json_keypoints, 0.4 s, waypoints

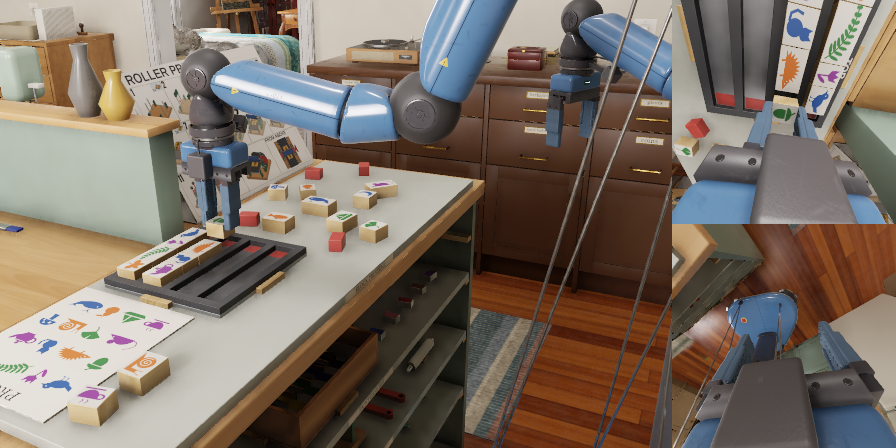R 315 -215 105, 0 0 -100, 0 -100 0, 94. L 438 495 73, 0 0 -100, 91 41 0, 33. Base. Camera -480 929 456, 76 -54 -37, -59 -81 -3
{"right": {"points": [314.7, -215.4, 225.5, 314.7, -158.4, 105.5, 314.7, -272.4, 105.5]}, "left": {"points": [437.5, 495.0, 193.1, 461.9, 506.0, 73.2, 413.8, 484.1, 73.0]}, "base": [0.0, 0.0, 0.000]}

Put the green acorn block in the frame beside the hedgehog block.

{"right": {"points": [314.5, -215.6, 225.6, 314.4, -158.6, 105.6, 314.4, -272.6, 105.6]}, "left": {"points": [438.0, 495.1, 182.4, 457.9, 504.0, 62.4, 418.1, 485.6, 62.4]}, "base": [-0.2, -0.1, 0.000]}
